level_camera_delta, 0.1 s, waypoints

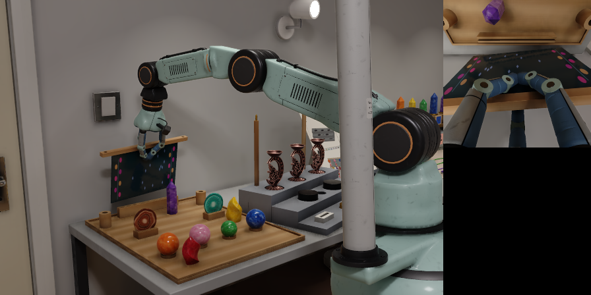R -229 283 1439, -16 97 20, -98 -13 -15, 0, tips 0 -5 146, 6 3 146, -8 7 146. Base. Camera 469, 0 18 98, 100 2 0

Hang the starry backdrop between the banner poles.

R500497500500501500511t500517489i480488484m520487485 B500500500
